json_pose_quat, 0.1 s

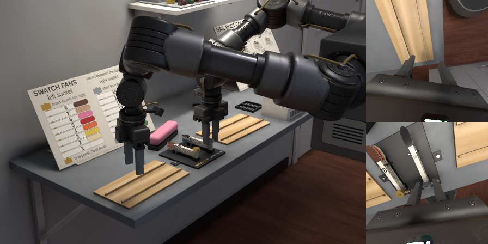R 544 -26 55, -1 -1 -100, -19 -98 1, 29. L 548 340 110, 0 0 -100, -90 43 0, 60. Base. Camera -303 1290 743, 55 -75 -37, -81 -59 0
{"right": {"position": [0.544, -0.026, 0.055], "rotation": [0.004, 0.995, -0.095, -0.003], "gripper": 0.029}, "left": {"position": [0.548, 0.340, 0.110], "rotation": [0.003, -0.534, 0.846, 0.001], "gripper": 0.060}, "base": [0.000, 0.000, 0.000]}

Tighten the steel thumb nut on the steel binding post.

{"right": {"rotation": [0.002, 0.985, 0.174, -0.005]}, "left": {"rotation": [0.002, -0.534, 0.845, 0.000]}}
